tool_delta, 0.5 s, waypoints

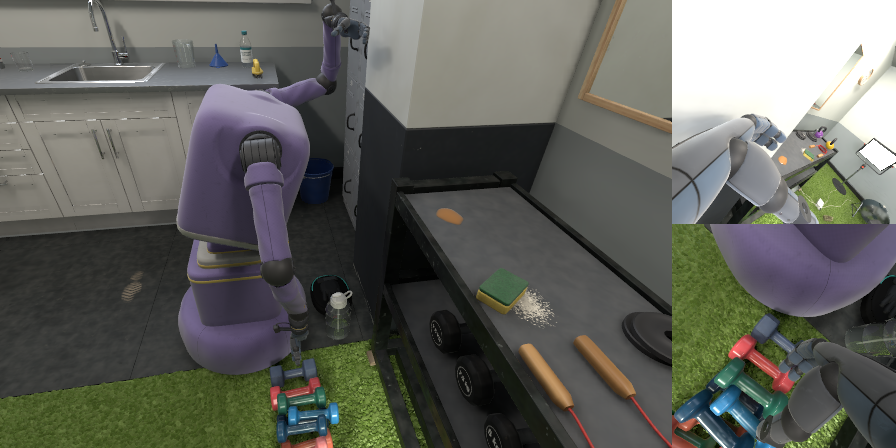R -113 1130 790, 13 72 -68, -14 69 71, 61, tips 17 2 106, 26 78 107, 7 78 107. L 47 149 1297, -21 29 -93, -98 -7 19, 83, tips 17 11 104, 26 -92 107, 7 -92 107. Camera 1380, 1 56 83, 100 -2 0

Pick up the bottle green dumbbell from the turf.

R504503502500500500499t500500500 L500500500500500500500
